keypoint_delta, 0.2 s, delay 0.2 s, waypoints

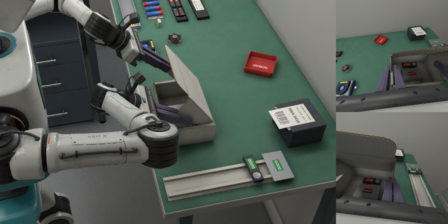R 49 960 924, 85 50 17, 19 1 -98, 2. L -14 916 1110, 71 68 17, 24 -2 -97, 14. Base. Camera 1061, 0 71 70, 100 0 0

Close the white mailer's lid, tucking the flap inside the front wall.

R499500500501501496499501505 L483483497500500500500500500 B500500500
